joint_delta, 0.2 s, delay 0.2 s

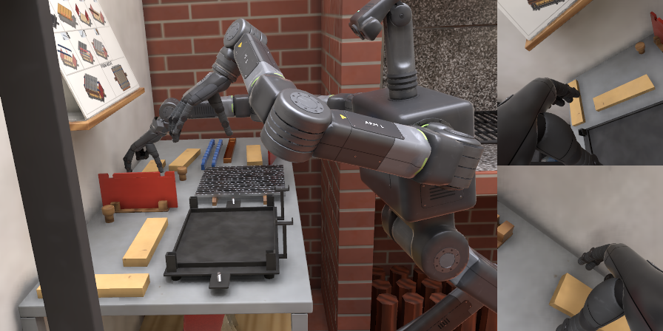R joints 97 47 -90 40 87 -52 4, 690 -518 872, 0 -1 -100, 98 -18 0, 92, tips 15 -7 124, 24 100 125, 6 100 125, -10 40 66, -21 39 60. L joints 115 12 -70 91 70 -105 72, 504 -15 1107, 0 0 -100, -100 0 0, 96, tips 15 12 123, 21 -106 124, 4 -106 125, -13 -107 122, -28 -104 102. Torso joints 204. Base. Camera 533 1018 1364, -12 -94 -31, -99 14 -5

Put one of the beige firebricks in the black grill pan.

R533583491562439472498501t500500500m500500500r500500500l499500501 B500500500
